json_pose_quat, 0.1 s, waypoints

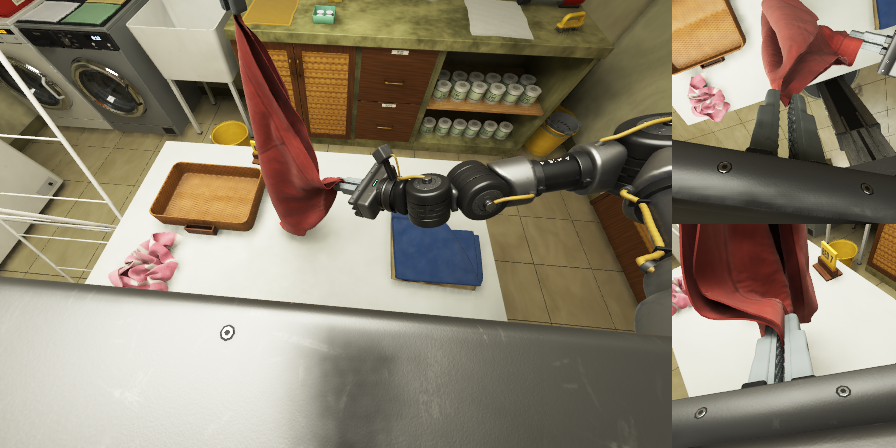R 456 27 364, 45 77 -45, 88 -47 7, 4. L 512 177 670, 0 0 -100, -55 -83 0, 9. Base. Head 5 62. Camera 115 6 816, 47 4 -88, 9 -100 0
{"right": {"position": [0.456, 0.027, 0.364], "rotation": [0.243, -0.720, -0.455, -0.464], "gripper": 0.004}, "left": {"position": [0.512, 0.177, 0.670], "rotation": [0.001, 0.957, -0.290, -0.002], "gripper": 0.009}, "base": [0.000, 0.000, 0.000], "head": [0.086, 1.083]}

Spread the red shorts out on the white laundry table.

{"right": {"position": [0.464, -0.008, 0.386], "rotation": [0.219, -0.729, -0.504, -0.409], "gripper": 0.005}, "left": {"position": [0.513, 0.191, 0.658], "rotation": [-0.001, 0.992, -0.125, 0.000], "gripper": 0.006}, "head": [0.069, 1.079]}
